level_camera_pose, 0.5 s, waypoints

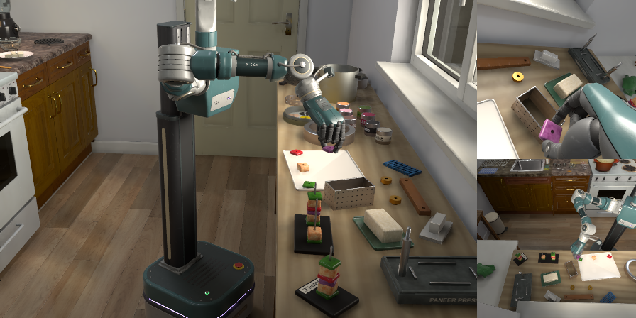R 254 494 1287, 8 99 7, 61 0 -79, 15, tips 15 25 125, 15 65 125, 7 45 63, -10 43 56, -22 42 51. Base. Camera 1500, 0 38 92, 100 -1 0
R563624572508599507561500421015t500500500i500500500m500500500r500500500l500500500 B500500500

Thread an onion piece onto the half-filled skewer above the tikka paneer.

R554620537510599503523500403000t501510498i501492498l501500500
